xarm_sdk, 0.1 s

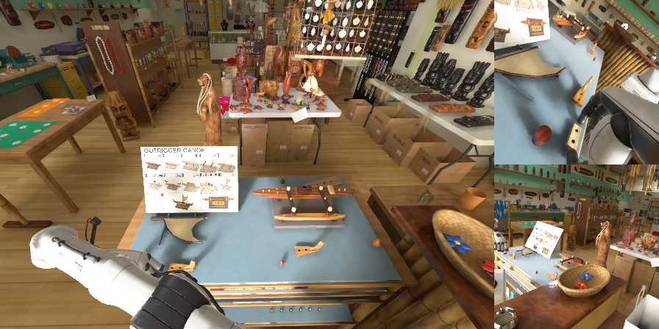R 157 639 17, 0 0 -100, 42 -91 0, 34, tips 21 29 161, 22 105 162, 9 62 105, -14 57 93, -31 56 85. Base. Camera 19 192 758, 72 30 -62, 38 -92 0
arm.set_servo_cartesian([157.0, 638.9, 17.3, 179.9, -0.1, 24.8])
arm.set_gripper_position(209)
arm.move_thumb(21.4, 28.9, 160.7)
arm.move_index(21.8, 105.3, 162.3)
arm.move_middle(8.8, 62.1, 105.5)
arm.move_ring(-13.6, 57.4, 93.4)
arm.move_little(-30.6, 55.8, 84.8)
base.move(0.0, 0.0, 0.0)

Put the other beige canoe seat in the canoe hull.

arm.set_servo_cartesian([157.3, 638.3, 8.9, 179.9, 0.1, 24.9])
arm.set_gripper_position(215)
arm.move_thumb(22.4, 28.0, 161.5)
arm.move_index(21.8, 104.9, 163.0)
arm.move_middle(8.8, 62.2, 105.4)
arm.move_little(-30.3, 55.6, 84.4)
base.move(0.0, -0.1, 0.0)
